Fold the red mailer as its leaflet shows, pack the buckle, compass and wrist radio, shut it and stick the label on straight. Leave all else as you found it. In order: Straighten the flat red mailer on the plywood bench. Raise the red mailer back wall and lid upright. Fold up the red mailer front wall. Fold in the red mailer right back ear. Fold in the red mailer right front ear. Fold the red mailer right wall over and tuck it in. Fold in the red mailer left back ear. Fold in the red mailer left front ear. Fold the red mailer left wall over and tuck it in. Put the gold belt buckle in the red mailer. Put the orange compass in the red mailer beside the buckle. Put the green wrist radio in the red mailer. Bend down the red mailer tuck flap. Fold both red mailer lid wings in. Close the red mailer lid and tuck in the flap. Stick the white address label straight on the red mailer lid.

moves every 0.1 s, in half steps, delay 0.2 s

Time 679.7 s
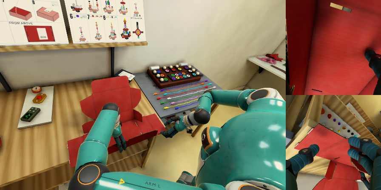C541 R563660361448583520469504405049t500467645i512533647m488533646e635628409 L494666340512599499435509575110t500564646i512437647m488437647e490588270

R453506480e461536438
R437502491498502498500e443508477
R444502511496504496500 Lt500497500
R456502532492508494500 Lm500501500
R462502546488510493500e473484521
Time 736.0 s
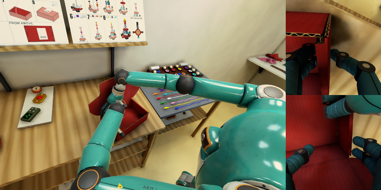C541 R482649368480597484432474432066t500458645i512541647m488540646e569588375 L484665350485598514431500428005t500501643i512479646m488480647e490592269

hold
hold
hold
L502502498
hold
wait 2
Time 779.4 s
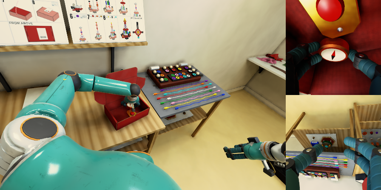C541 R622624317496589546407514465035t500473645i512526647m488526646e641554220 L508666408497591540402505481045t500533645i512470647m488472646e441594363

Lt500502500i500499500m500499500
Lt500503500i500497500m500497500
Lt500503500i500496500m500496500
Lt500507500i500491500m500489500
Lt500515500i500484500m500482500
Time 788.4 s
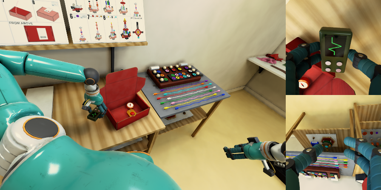C541 R622625317496589546407514465035t500473645i512526647m488526646e641554220 L467641366501600502404501528043t500532645i512472646m488472646e396563338

L590504576516508491500
L576522572514508493500
L559536561512506495500
L532530534
L509512512
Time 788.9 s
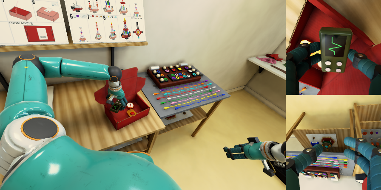C541 R622625317496589546407514465035t500473645i512526647m488526646e641553220 L491644385508599513407503536043t500532645i512472646m488472646e414576355

hold
hold
L498526500e500504500
L500552500
L500562498
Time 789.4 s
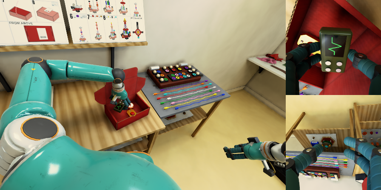C541 R622624317496589546407514465035t500473645i512526647m488526646e641553220 L493647388508599515407503536043t500532645i512472646m488472646e418579357

L500558498
L500550500
L500540500
L500532498
L498524500
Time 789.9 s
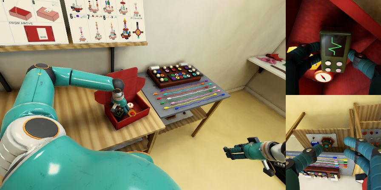C541 R622625317496589546407514465035t500473645i512526647m488526646e641553220 L493662388508599515407502536043t500532645i512472646m488472646e420585357

L500514500
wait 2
Lt500489498i500509498m500509498
L500500500t500496499i500503499m500503499
Lt500501500i500499500m500499500
Lt500502500i500498500m500498500
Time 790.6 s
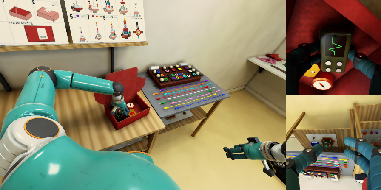C541 R622625317496589546407514465035t500473645i512526647m488526646e641553220 L493666388508599515407503536043t500533645i512472646m488472646e421588357

Lt500503500i500497500m500497500
Lt500504500i500496500m500496500
Lt500504500i500494500m500494500
Lt500501500
hold
L500498500
L500494500
L498470500
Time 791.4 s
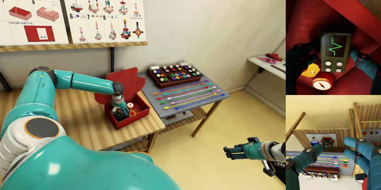C541 R622625317496589546407514465035t500473645i512526647m488526646e641553220 L493666388508599515407502536056t500538645i512465646m488465646e421588357

L500444500
L502422498
L508410492500502500500
L515398485498510506500e510448507
L527390481495520514500
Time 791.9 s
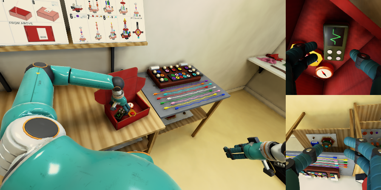C541 R622625317496589546407514465035t500473645i512526647m488526646e641553220 L493656387509599515407503536056t500537645i512465646m488465646e419583357

L537386478493534524500
L541398478489542529500
L527436487493530520500
L510478496
hold
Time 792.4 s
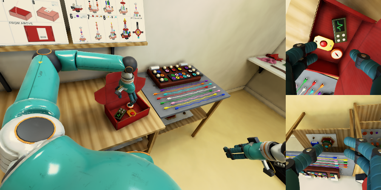C541 R622625317496589546407514465035t500473645i512526647m488526646e641554220 L501627382497600509418492557056t500537645i512465646m488465646e430570362

hold
hold
hold
L502500502 B500499501
B500499502
L504500502500502500500 B500499503
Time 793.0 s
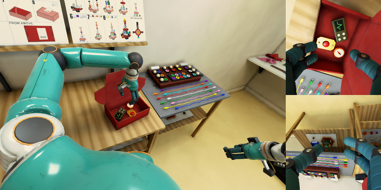C541 R622625317496589546407514465035t500473645i512526647m488526646e641554220 L502624381494599508422490561056t500537645i512465646m488465646e433569363

B500498504
L504500502500502500500 B500498505
L506500500500502500500 B501498505
L508500502500504500500 B501497506
L508502504 B500496507
